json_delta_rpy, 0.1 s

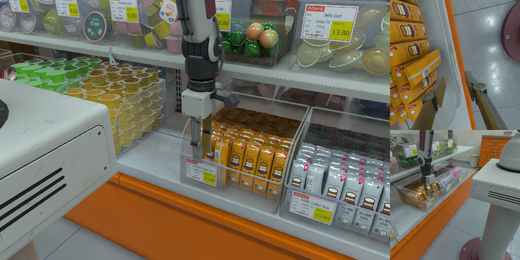R 552 -1 137, 3 0 -100, -100 0 -3, 39. Camera -36 -296 554, 78 42 -48, 47 -88 0

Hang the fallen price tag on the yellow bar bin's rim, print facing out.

{"arm": {"position": {"x": -11.6, "y": -0.1, "z": 9.8}, "rotation": {"roll": 0.0, "pitch": -3.3, "yaw": 0.0}, "grip": 0.41}}
